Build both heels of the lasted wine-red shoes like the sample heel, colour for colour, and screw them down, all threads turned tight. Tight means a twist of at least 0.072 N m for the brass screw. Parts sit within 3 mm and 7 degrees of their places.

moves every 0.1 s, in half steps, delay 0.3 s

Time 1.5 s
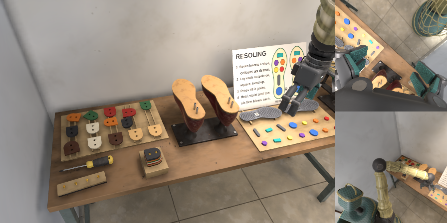C542 R605624399500600499426500432112e552504311

hold
B504500498
B513500491
B525500483
B536499475
R498502504 B546499468
R502500500 B554498464
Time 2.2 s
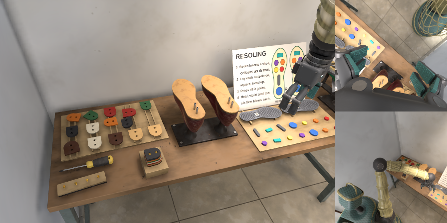C542 R606624401500600500425500434112e551504313

B560498460
B563498459
B562498459
R502500498 B559498461
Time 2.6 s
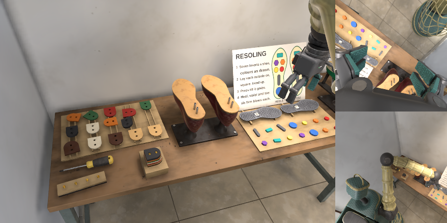C542 R612624414500600500419500442112e548504331

B554498464
B546498469
B536499477
B524499486
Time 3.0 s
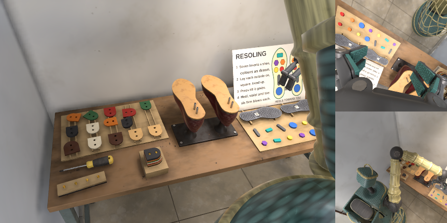C542 R619624430500600499412500452112e546504356

R496496496 B511500493
hold
hold
hold
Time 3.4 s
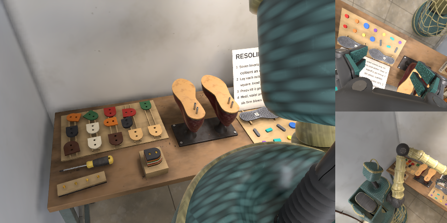C542 R624624438500600499409500458112e546504370

hold
hold
R496500502502498500500
R485504509504496502500
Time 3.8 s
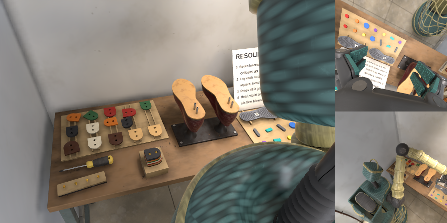C542 R623624438500600499409500458112e545504371

R475510518506496502500
R464514528510492505500
R452518535512490507500
R441520542516488507500
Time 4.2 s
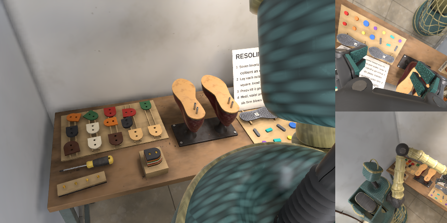C542 R621625440499600501410500456112e546504371

R429522547520486507500
R417522548519486509500
R406520550521486509500
R394516551525486512500
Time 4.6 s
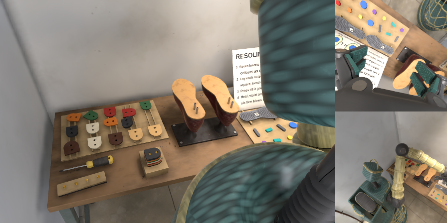C542 R610629448494599511414500449112e546503370

R382514548525484512500
R377510542525486510500e517482479
R367506537525488510500
R364500529525488512500e520482477
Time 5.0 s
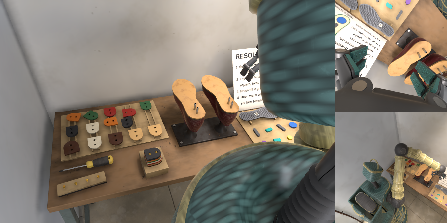C542 R588634459485596525420503440112e546502367

R361498517523490512500e524480478
R359494504521492509500e524480476
R360492494520494507500e522482477
R367488485516498505500e525482480
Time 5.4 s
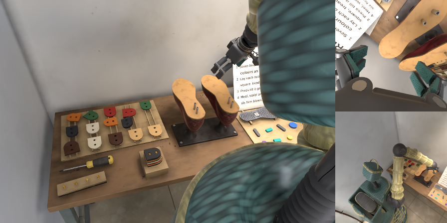C542 R559635466476588540426509434112e547499363

R387490480512502503500e529484486
R411490478508508501500e535486492
R441496478502514498500e538488501
R467500478496518496500
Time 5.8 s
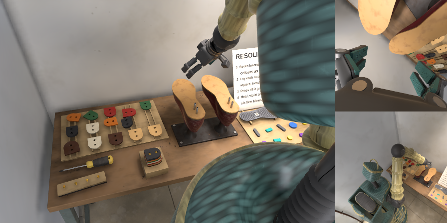C542 R530634464472582550427515434112e551495358

R486504475490522493500e547494517
R498508470484522493500e555496522
R505512460478522493500e557498524
R505512452474518492500e556500526
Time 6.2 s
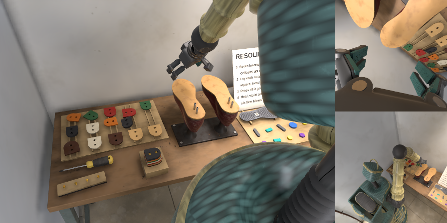C542 R519634459480582554420518443112e558493357

R502508446470516492500e554500526
R500506442468514494500e550502525
R496504440470510494500e547504523
R494500441470506496500e543506521
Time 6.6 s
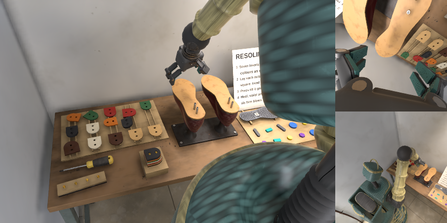C542 R519636450493591542413515454112e568492361

R492496443470504498500e539506519
R492494445472504498500e535504518
R493494451476502498500e529504516
R493492459480500501500e523504514
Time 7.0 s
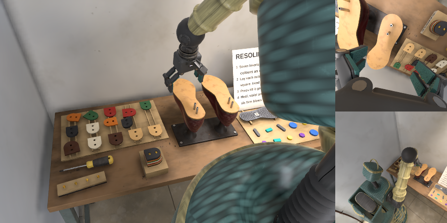C542 R519636437499598521410508458112e577493365

R494492470484500501500e519504511
R496494478488500499500e515504511
R497498488492500499500e509504509
R498500496
